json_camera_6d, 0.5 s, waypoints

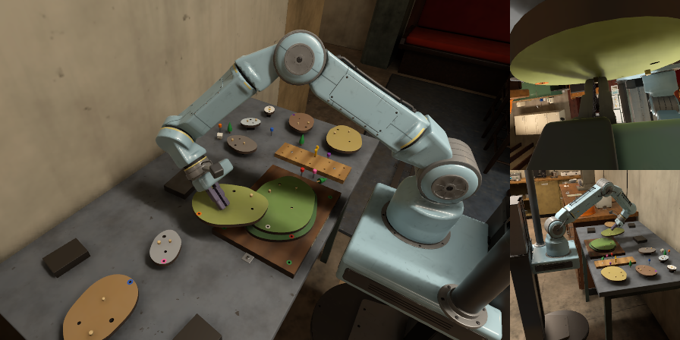R -82 83 752, 52 84 17, 59 -49 64, 5. Base. Camera 1445, 5 -77 -64
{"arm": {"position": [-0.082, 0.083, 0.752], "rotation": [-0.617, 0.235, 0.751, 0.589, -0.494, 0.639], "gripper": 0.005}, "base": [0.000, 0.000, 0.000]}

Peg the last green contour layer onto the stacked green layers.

{"arm": {"position": [0.018, 0.067, 0.778], "rotation": [-0.755, 0.504, 0.420, -0.006, -0.645, 0.764], "gripper": 0.000}, "base": [0.000, 0.000, 0.000]}
